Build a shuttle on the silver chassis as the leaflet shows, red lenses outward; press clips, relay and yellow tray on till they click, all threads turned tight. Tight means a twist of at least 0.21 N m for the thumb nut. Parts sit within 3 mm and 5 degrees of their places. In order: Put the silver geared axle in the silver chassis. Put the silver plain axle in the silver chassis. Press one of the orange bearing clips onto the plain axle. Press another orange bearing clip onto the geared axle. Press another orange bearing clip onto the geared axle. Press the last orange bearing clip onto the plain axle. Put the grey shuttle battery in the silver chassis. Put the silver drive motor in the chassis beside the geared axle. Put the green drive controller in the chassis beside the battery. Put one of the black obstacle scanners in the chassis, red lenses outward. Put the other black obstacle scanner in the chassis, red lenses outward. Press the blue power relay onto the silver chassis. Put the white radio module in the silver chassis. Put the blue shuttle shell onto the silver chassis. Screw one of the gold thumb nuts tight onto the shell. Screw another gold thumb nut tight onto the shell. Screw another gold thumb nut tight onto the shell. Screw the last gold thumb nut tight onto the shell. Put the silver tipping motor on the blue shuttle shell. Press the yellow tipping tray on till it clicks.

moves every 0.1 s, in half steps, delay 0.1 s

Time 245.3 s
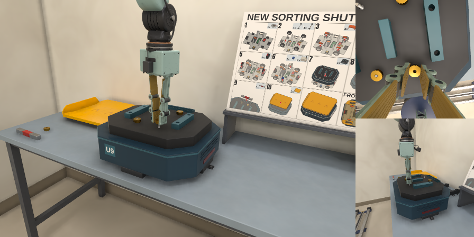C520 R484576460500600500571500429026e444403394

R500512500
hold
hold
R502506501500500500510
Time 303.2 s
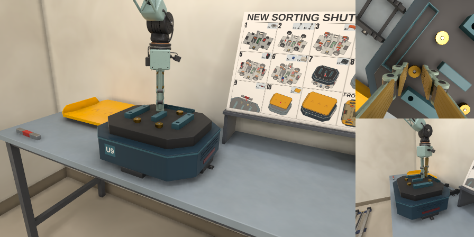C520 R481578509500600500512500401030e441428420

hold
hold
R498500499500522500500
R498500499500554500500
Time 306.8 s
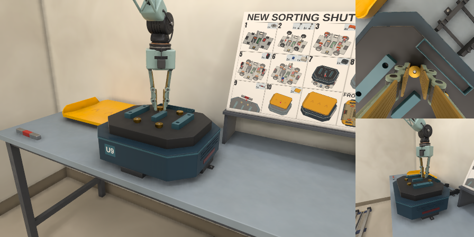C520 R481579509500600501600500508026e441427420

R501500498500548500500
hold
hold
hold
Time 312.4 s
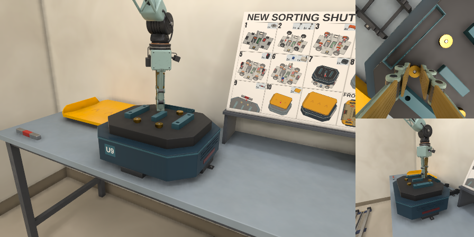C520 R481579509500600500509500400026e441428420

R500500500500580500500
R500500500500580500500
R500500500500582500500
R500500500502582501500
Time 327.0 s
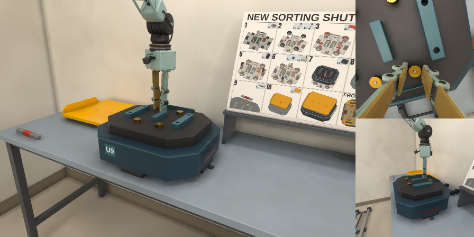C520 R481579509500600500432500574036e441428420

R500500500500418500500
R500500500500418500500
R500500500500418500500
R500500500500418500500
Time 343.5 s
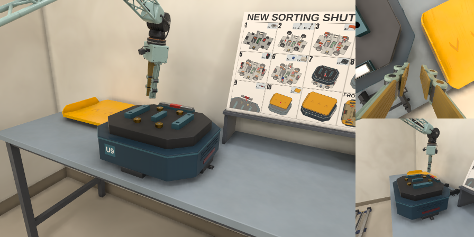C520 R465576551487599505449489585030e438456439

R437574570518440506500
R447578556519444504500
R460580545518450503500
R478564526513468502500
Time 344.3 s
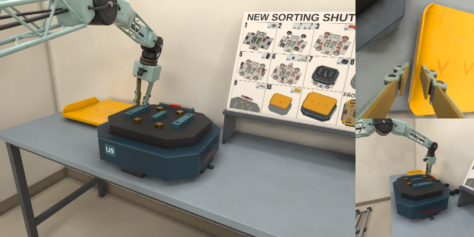C520 R451599567480597510414477545029e434483450

hold
R496522502
R491544506
R487562508
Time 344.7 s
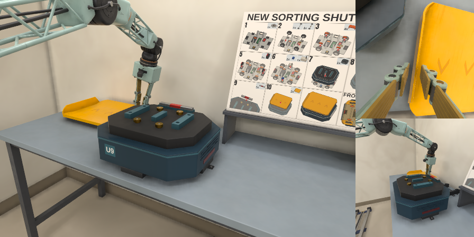C520 R450601567479597510414477545030e434483450

R487560508
R488550506
R492536504
R496516502
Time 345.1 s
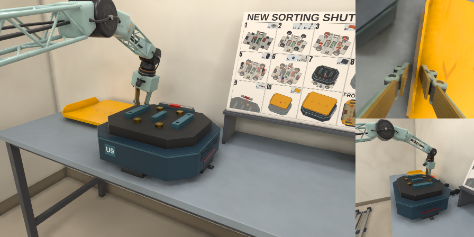C520 R448613568479597510414477545029e433492453

hold
hold
R500500500501500498470
hold
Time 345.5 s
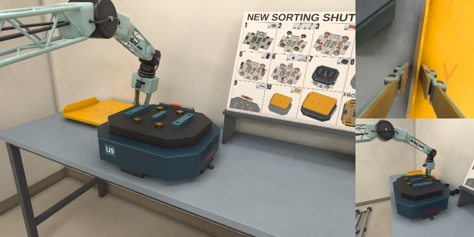C520 R448614568480597511414477545030e433493453

R500500500500500500500
hold
hold
hold
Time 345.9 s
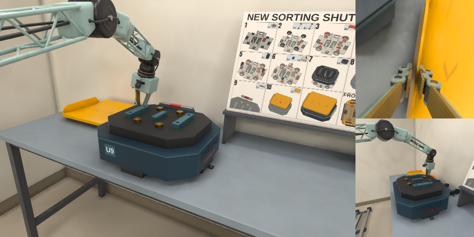C520 R448614568480597511414477545011e433492453

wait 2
R500482500
R500464500500500503500
R498446499502500504500
R497440500504498508500
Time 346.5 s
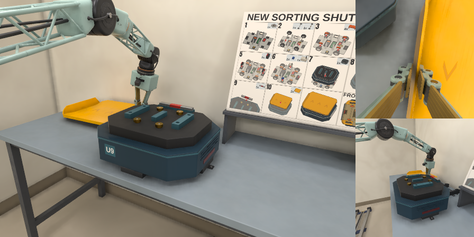C520 R448610568482598510413480546012e432490453

R500420500
R504406498
R509400491
R514404483
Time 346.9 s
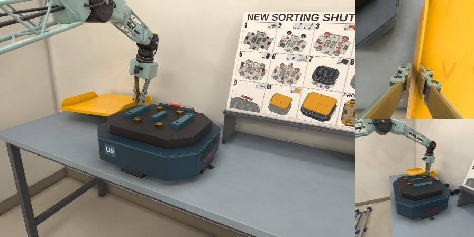C520 R448594568483598510413480545013e431481451

R522408469
R532410456
R541420443
R548428436
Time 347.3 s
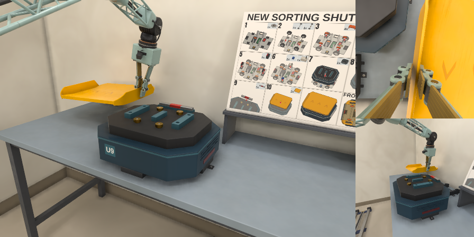C520 R453576561482598511413479545013e433464444

R552438429
R554444425
R559452422
R560458420
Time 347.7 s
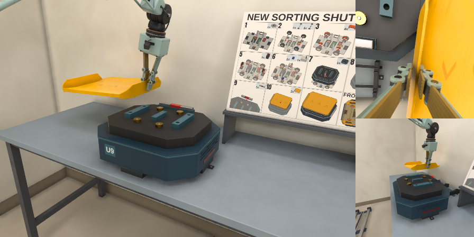C520 R464564546482598511413479545013e438446434

R561466418
R562470417
R562474417
R564476415
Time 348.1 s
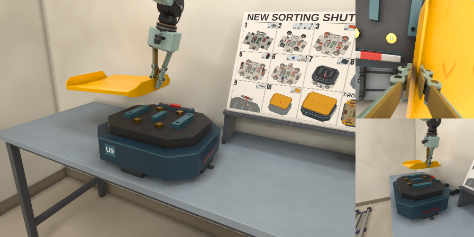C520 R477558529482598511413479545013e444432422

R562480417
R564484415
R564488415
R564490415
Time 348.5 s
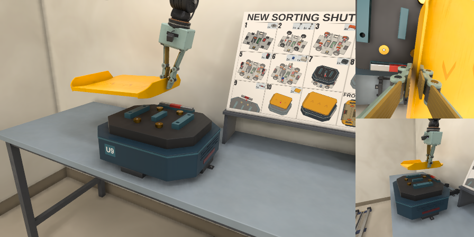C520 R491555511482598511413479544013e451423411

R562492414
R562494414
R562496414
R562500417
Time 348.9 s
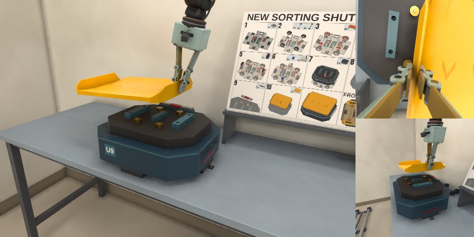C520 R504554493482598511413479544013e458416401

R564504418
R562504417
R561508416
R560514417
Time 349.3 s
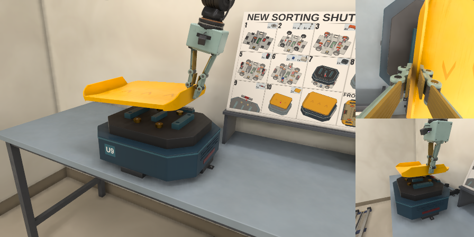C520 R517555476482598511413479545013e465413391

R552518429
R542518442
R528518461
R516518477
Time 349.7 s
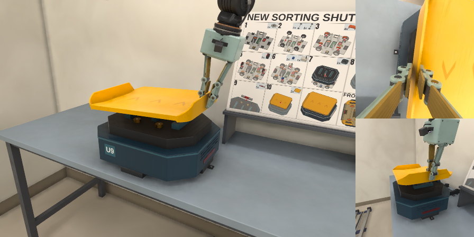C520 R528560462481598510413479545013e472413384

R506512492
hold
hold
R498496499506500512500
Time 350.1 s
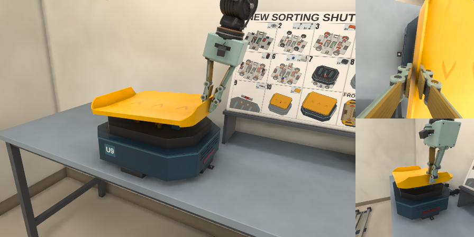C520 R529562460482598509413480545013e474414384

R500496497507500515500
R501496498507502515500
R501494498507504515500
R503494500
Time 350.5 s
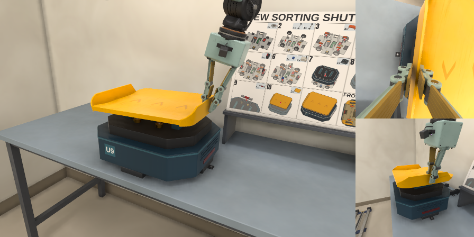C520 R529562460479597511414476545013e476415383

R501494498506502512500
R500496500506500512500
hold
hold
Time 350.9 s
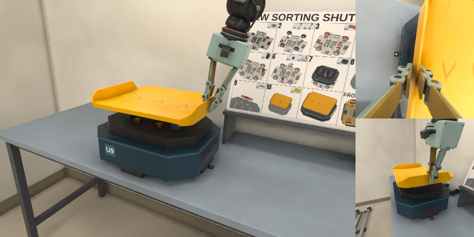C520 R530562460477596513415473546013e477415383

R498512499506502509500
R497526498
R498530496
R500522497
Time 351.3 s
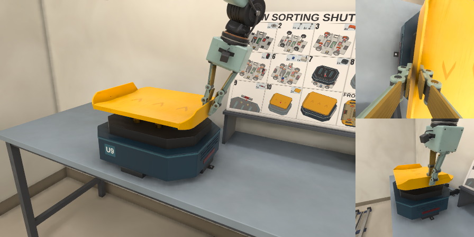C520 R530566460476596514416473546013e478416383

R498518499
R498518499
R498516499
R501514498
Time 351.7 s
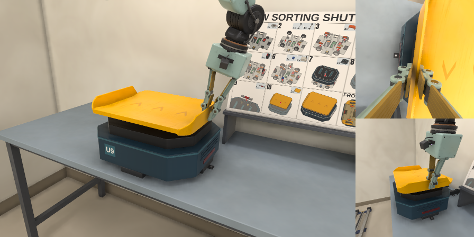C520 R529571460476596513416473546013e480419384

hold
R501500498
hold
hold
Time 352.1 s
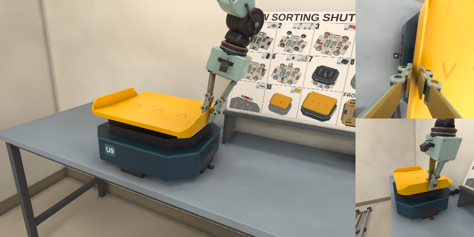C520 R529572460476596514416472546012e480420385

R500502500500500500517
hold
hold
hold
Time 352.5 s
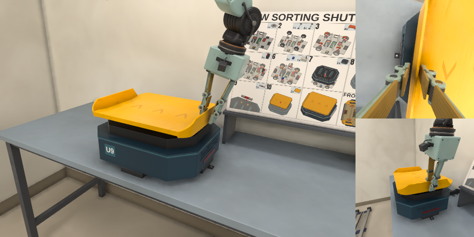C520 R529572460478597513415474546030e479419385

R500496500
R504476498
R510454493
R515436489
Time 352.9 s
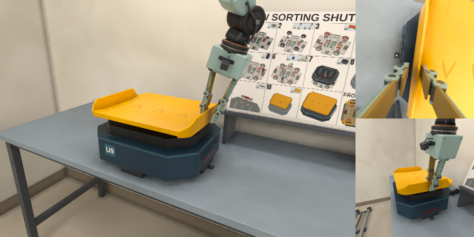C520 R530570459476596514416473546030e480419384

R514434491
R503444500497500500500
R483456510497498498470
R450474528495498494500
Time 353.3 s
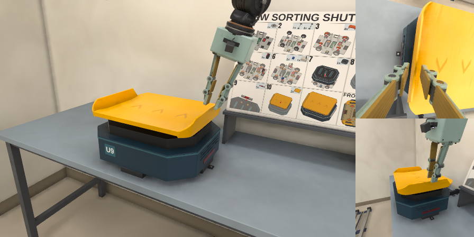C520 R532556458477596514415473546030e477413380

R418488542493498490500
R397500557491500486500
R391512559492500484500
R388522560492498484500
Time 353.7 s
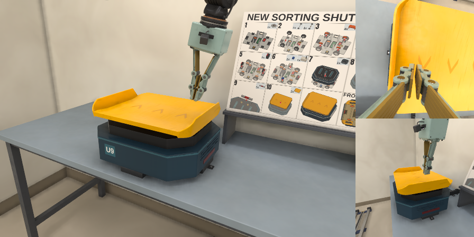C520 R515555467484598509413482547000e465408385

R389526558492498484500
R395534557491498486500
R401540552492498487500
R425542539495498489500
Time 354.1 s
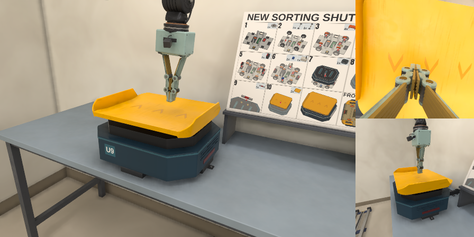C520 R492561479496600502412495547000e448406395

R451542526497500493500
R479538512
R494536505
R500528500
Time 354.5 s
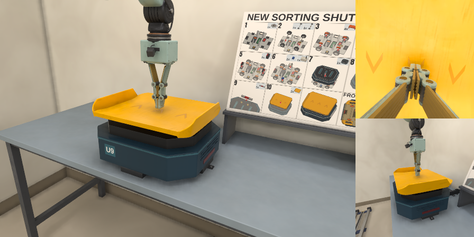C520 R483570484501600499411501547000e440409404

R500524500
R500520500
R500522500
R500524500
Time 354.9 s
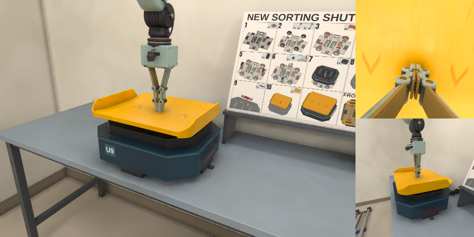C520 R483573484500600500411500547000e442411405

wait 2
R500506500
R501486498
R513464492502500501500
R529448484502500504530
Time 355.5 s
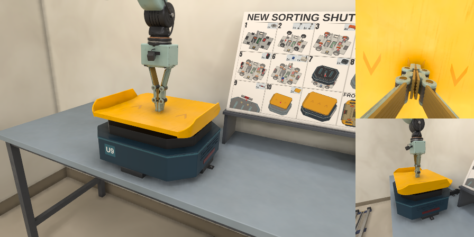C520 R483571484500600500411500546000e441411404

R559448469504500508500
R583452456505500511500
R600454447507500515500
R604464444507500515500
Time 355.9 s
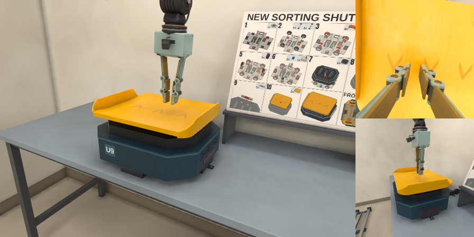C520 R496560477495600504412494546030e447406396

R607472444505500514500
R605478443505500514500
R603488446506500512500
R595498450505500511500
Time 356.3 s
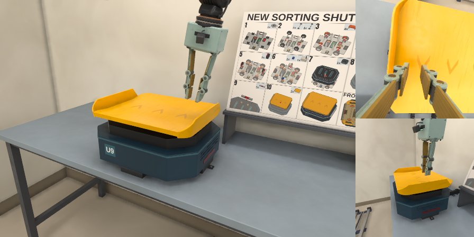C520 R519554465485598508413482546030e462407386

R570510462504500508500
R545524476
R517538490
R498548503
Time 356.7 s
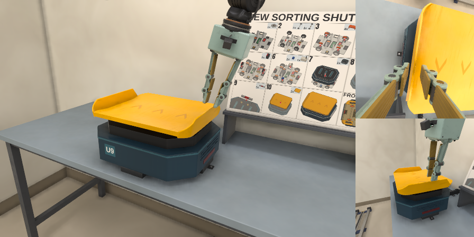C520 R532557458479597511414476545030e475412381

R488558506
R488556506
R489542505
R492530504500500500470
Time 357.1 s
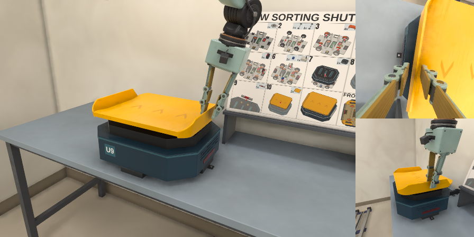C520 R530568459479597510414477545030e477417384

R496516502
R500506500
hold
hold
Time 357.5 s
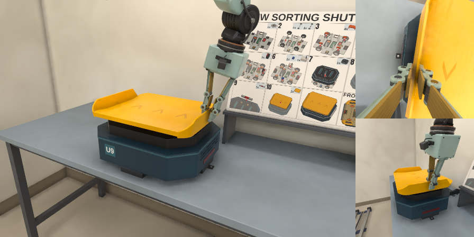C520 R529571460479597510414477545011e478419386

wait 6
R500496500
hold
hold
hold
R500500500
R500502500
hold
hold
hold
hold
R500504500502498501519
hold
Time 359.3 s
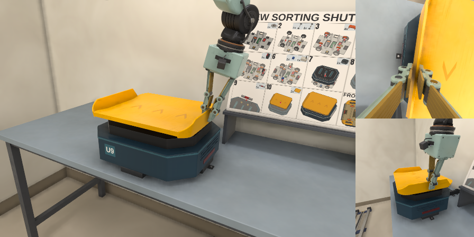C520 R529571460480597510414477546011e478419386

hold
hold
hold
hold
